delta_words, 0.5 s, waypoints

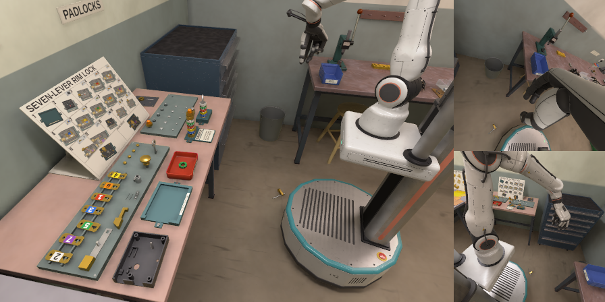R 430 451 1302, -9 99 -10, 63 14 76, 33, tips 21 39 177, 34 94 178, 9 94 178, -14 57 94, -30 55 84. Base. Camera 1443, 2 65 76, 100 -3 0

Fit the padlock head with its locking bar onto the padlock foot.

R right 1 down 130 close 1t500501500i500499500m500499500r500500500l500500500 B500500500
